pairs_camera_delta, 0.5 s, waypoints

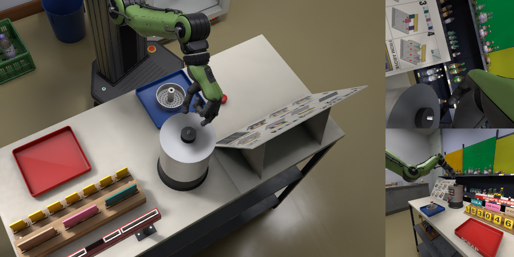R 7 -33 1045, -42 77 48, 79 57 -22, 26, tips 15 18 124, 15 75 125, 7 43 74, -10 40 66. Base. Camera 2058, 9 -47 -88

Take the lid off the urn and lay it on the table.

position x=-8 y=+22 z=+22 rotation rx=-0.1 ry=+0.1 rz=+0.3 grip=+10 thumb thumb_x=+0 thumb_y=-7 thumb_z=+0 index index_x=+0 index_y=+7 index_z=+0 middle middle_x=+0 middle_y=+0 middle_z=+0 ring ring_x=+0 ring_y=+0 ring_z=+0
